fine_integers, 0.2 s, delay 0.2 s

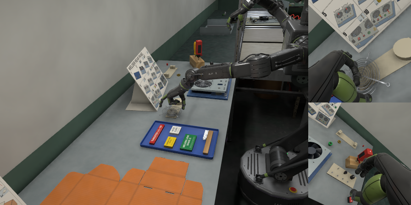R 394 -272 333, 1 -2 -100, 100 -1 1, 36, tips 15 21 124, 23 72 126, 6 72 125, -10 40 66, -22 39 59. L 634 405 52, -3 0 -100, -100 1 3, 60, tips 15 -6 124, 19 -31 88, 4 -131 118, -9 -33 68, -19 -34 62. Base. Camera 315 1497 690, 33 -82 -47, -94 -34 -7
39395,-27154,33259,22157,21972,-141,3626,1505,2092,12399,2345,7205,12560,628,7232,12518,-979,4023,6622,-2155,3928,5910,63351,40511,5225,21983,-22184,-351,6039,1457,-565,12449,1938,-3081,8772,443,-13126,11827,-923,-3283,6776,-1945,-3373,6159,0,0,0

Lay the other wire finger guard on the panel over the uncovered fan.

39408,-27124,33259,22155,21972,-131,3671,1492,2022,12393,2372,7256,12524,626,7249,12524,-990,4028,6544,-2134,3931,5919,63248,40507,2819,22028,-22236,-367,6042,1426,-502,12473,1937,-3076,8759,448,-13125,11827,-972,-3263,6710,-1838,-3384,6210,-1,3,-1
